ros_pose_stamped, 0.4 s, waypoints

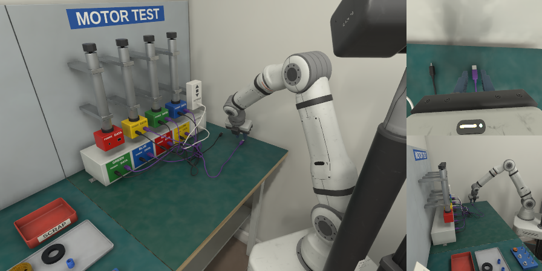R 637 10 44, 33 -38 -87, -75 -66 0, 30. Base. Camera -269 484 616, 83 -26 -49, -30 -95 0
pose: {position: {x: 0.6368, y: 0.0098, z: 0.0442}, orientation: {x: 0.879, y: -0.400, z: 0.235, w: 0.106}}
gripper: {position: 0.0297}
base: {forward: 0.0000, left: 0.0000, turn_left: 0.000}

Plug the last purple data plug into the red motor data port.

pose: {position: {x: 0.6365, y: 0.0094, z: 0.0174}, orientation: {x: 0.879, y: -0.400, z: 0.236, w: 0.106}}
base: {forward: 0.0002, left: 0.0000, turn_left: 0.000}
